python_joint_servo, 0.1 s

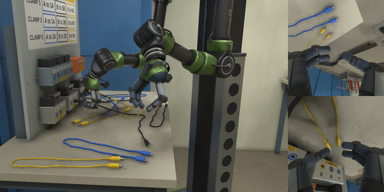R joints -25 4 92 -41 -90 -79, 520 -98 70, 21 7 -97, -28 96 0, 26, tips 0 -22 129, 12 21 131, -12 21 131. L joints 7 -6 120 -42 -99 -86, 464 346 182, 34 7 -94, -27 96 -3, 26, tips 0 22 130, 12 -21 131, -12 -21 131. Torso joints 770. Base. Camera 778 987 405, -43 -87 -25, -90 44 1
right.servo_j([-0.442, 0.074, 1.600, -0.720, -1.577, -1.372])
right.gripper.move(0.026)
right.move_thumb(0.000, -0.022, 0.129)
right.move_index(0.012, 0.021, 0.131)
right.move_middle(-0.012, 0.021, 0.131)
left.servo_j([0.125, -0.100, 2.103, -0.727, -1.723, -1.505])
left.gripper.move(0.026)
left.move_thumb(0.000, 0.022, 0.130)
left.move_index(0.012, -0.021, 0.131)
left.move_middle(-0.012, -0.021, 0.131)
torso.move(0.770)
base.move(0.000, 0.000, 0.000)

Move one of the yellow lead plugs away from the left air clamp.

right.servo_j([-0.456, 0.159, 1.409, -0.720, -1.529, -1.301])
left.servo_j([0.125, -0.101, 2.105, -0.726, -1.724, -1.505])
